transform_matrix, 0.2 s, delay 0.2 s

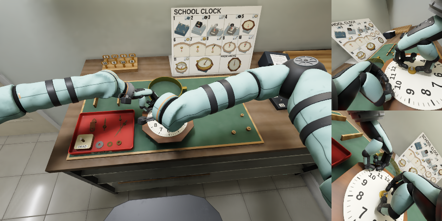R 438 -46 69, 1 0 -100, 98 -18 1, 7, tips 14 25 90, 15 53 91, 6 36 58. L 483 5 64, -34 -36 -87, -71 70 -1, 0, tips 15 -31 90, 15 -48 92, 5 -37 62. Base. Head -5 46. Camera 147 -6 522, 58 -6 -81, -9 -100 1
right matrix: 0.182 0.983 0.006 0.438 0.983 -0.182 -0.003 -0.046 -0.002 0.007 -1.000 0.069; gripper: 0.007; thumb: 0.014 0.025 0.090; index: 0.015 0.053 0.091; middle: 0.006 0.036 0.058
left matrix: -0.617 -0.709 -0.341 0.483 -0.612 0.705 -0.359 0.005 0.495 -0.013 -0.869 0.064; gripper: 0.000; thumb: 0.015 -0.031 0.090; index: 0.015 -0.048 0.092; middle: 0.005 -0.037 0.062
base: 0.000 0.000 0.000
head: -0.086 0.801

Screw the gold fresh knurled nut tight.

right matrix: -0.546 0.838 0.001 0.440 0.838 0.546 0.003 -0.045 0.002 0.002 -1.000 0.068; gripper: 0.009; thumb: 0.014 0.023 0.090; index: 0.015 0.054 0.091; middle: 0.006 0.036 0.059
left matrix: -0.617 -0.709 -0.341 0.483 -0.612 0.705 -0.359 0.004 0.495 -0.012 -0.869 0.064; thumb: 0.014 -0.031 0.090; middle: 0.005 -0.037 0.063
